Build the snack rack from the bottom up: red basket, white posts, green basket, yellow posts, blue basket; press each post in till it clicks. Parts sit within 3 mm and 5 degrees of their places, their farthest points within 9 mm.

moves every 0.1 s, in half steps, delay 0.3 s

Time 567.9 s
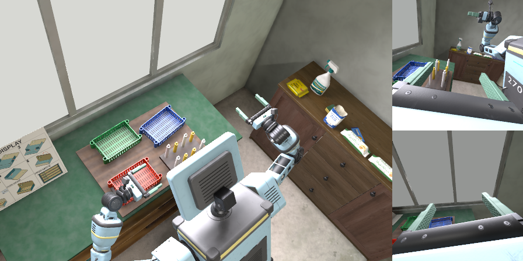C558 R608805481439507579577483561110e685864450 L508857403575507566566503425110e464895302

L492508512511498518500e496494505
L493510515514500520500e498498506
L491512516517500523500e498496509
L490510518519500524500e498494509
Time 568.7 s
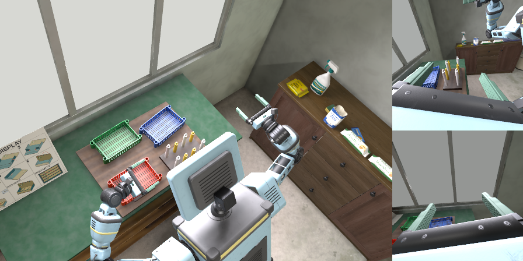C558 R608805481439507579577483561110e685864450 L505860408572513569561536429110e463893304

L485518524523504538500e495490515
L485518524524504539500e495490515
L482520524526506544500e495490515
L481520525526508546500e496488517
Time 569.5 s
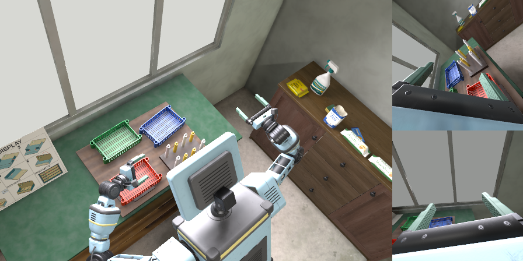C558 R608805480439507579577483561110e685864450 L498868419564528572518585450110e461890311

L475524526527514555500e496486517
L473522525525516556500e496484517
L471524525524518558500e496482517
L471524525523520559500e497482519
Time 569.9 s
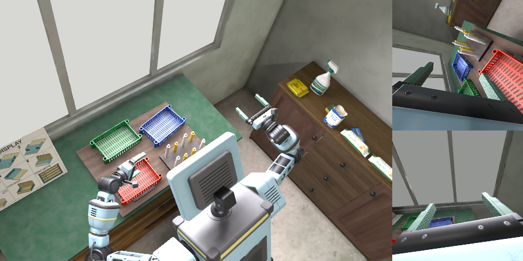C558 R608805481439507579577483561110e685864450 L492874426556539573473592472110e460886316

L468524525520522560500e497482521
L466522524520524560500e497482521
L465520522519524561500e497482519
L465518520517526563500e497480516
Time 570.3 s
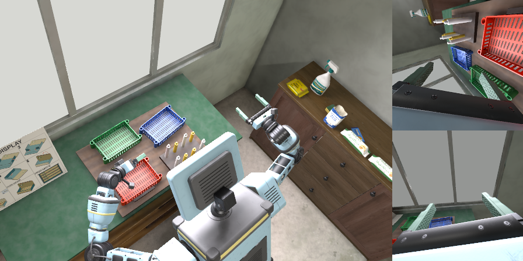C558 R608805481439507579577483561110e685864450 L485879431547550573432573494110e460882320

L463520518514528563500e497478516
L460518518513528561500e498480517
L460516518511530560500e498480517
L460514516509532560500
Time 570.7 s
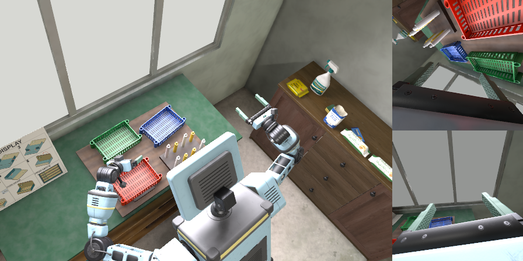C558 R608805481439507579577483561110e685864450 L478883435537559572409539515110e459879323

L458514511506532561500
L457510510504532559500
L457508510503532558500
L457508510500534558500
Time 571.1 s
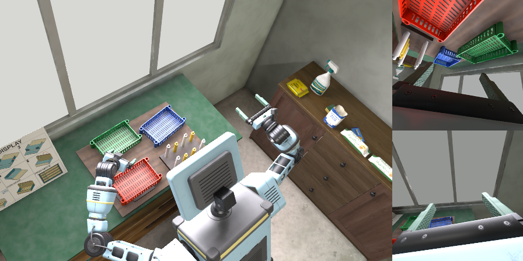C558 R608805481439507579577483561110e685864450 L468887439522568569410488541110e459874328

L457504507497534556500
L458504506497532553500
L458502506495532551500
L458500506492532552500
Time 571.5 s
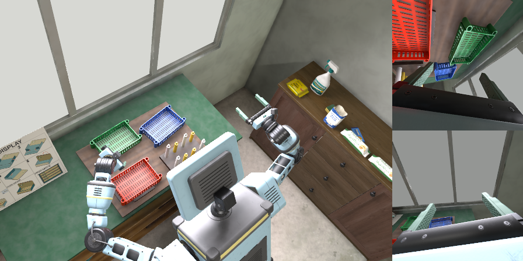C558 R608805481439507579577483561110e685864450 L459889441508575566436453561110e459869331

L461496508491530553500
L464494511491530553500
L466494515490530552500
L467492517490530552500
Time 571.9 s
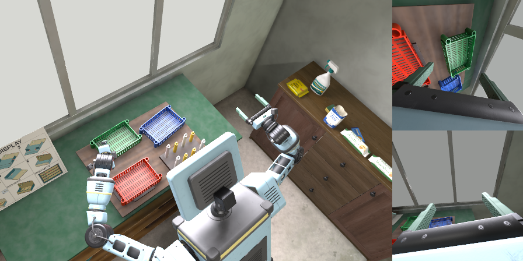C558 R608805481439507579577483561110e685864450 L450889443494578562470439574110e459866334

L473490519488530550500
L478486523488528550500e510488525
L481482525488526550500e512492526
L483482525488524550500e512492523
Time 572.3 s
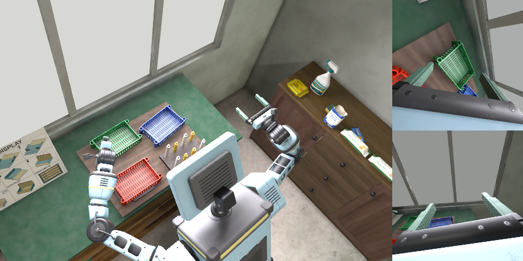C558 R608805481439507579577483561110e685864450 L443887446477577559513442580110e460862338

L486480525488522548500e512492523
L490478523489520543500
L494478522490518539500
L496478520491516535500
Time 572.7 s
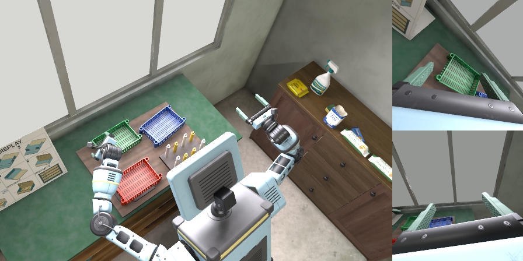C558 R608805481439507579577483561110e685864450 L439883452458570558551465579110e463859344

L496482517491514529500e508496515
L498484514492512525500e508500512
L499486513494508522500e506498511
L499488510496506517500e505496507
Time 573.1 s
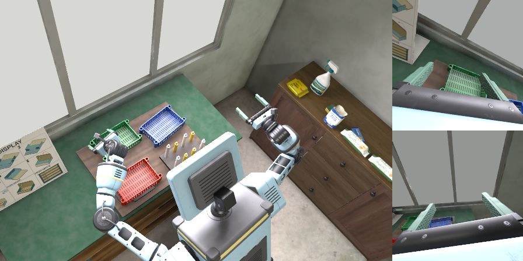C558 R608805481439507579577483561110e685864450 L438879456448562559566485574110e465856347

L500494506496504510500e503500505
L500494503498502506500
hold
hold
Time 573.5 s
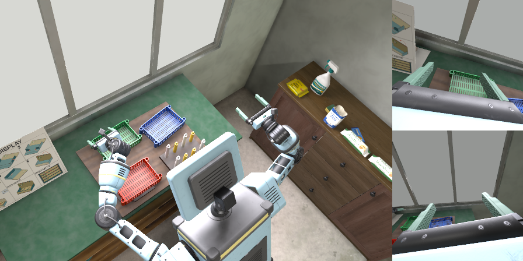C558 R608805481439507579577483561110e685864450 L438876459443557560572498570110e466856349

hold
R496512502497496497460 L500512500500500500460
R492528503494492495460 L500528500500500500460
R486550507487488491460 L500552500500502500460
R479566509482482487460 L500568500500502500460
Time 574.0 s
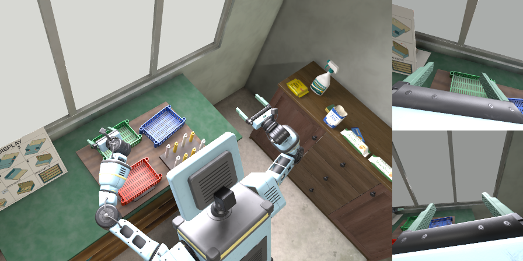C558 R608806481439508579577483562107e685865450 L438876459442556560572500569109e466856350

R478576510479480484471 L500584500500500500463
R477580509478478483500 L502588501
R472586505478478483500 L502586501
R466588500479478484500 L500576500
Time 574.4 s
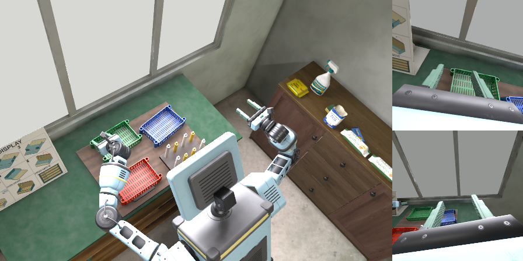C558 R605816482432518571570484570057e682871451 L438886459443556560573500569058e466861349

R453588491481480486500 L498554499
R440588480482482487500 L500532500
R436582471485486490500 L500514500
R431574467487488491500 L500506500
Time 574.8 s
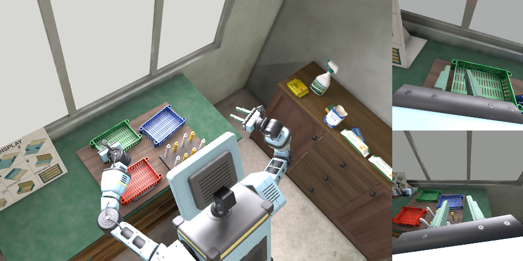C558 R597837483425540552553490584042e678882450 L438906459443556560572500569036e468872349

R426568460491490492500e488498511
R425562459494494495500e477500517
R423558454494494498500e463504521
R422554453496496499500e445516524
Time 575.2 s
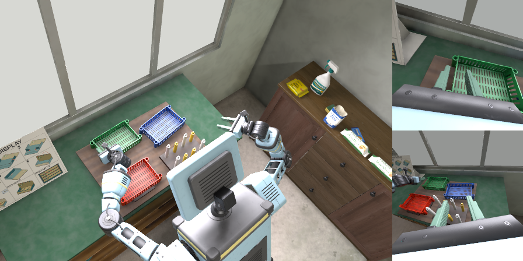C558 R584853477423550540544496590042e677883450 L438909459443556560572500569036e469873349

R420552452497496497500e425532525
R420550452497496497500
R420550452
R423550452497498500500
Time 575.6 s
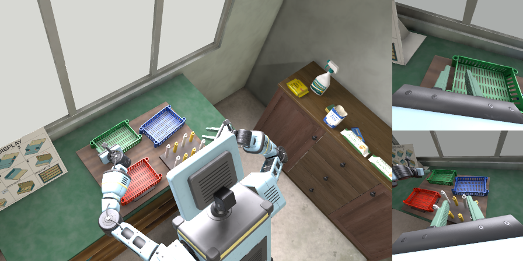C558 R567866467423554535541498591042e669885455 L438909459443556560572500569036e469873349

R424550453496496499500
R429546457
R448532468498498499500
R470520482
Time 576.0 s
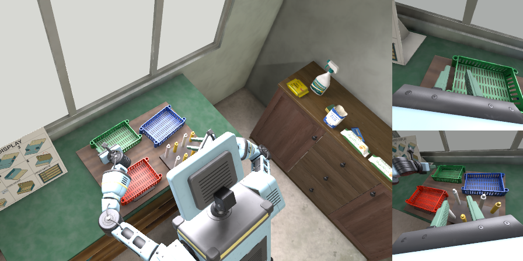C558 R547879456423556532538499592042e645897457 L438909459443556560572500569036e469873349

R487510491
R495504496
hold
hold
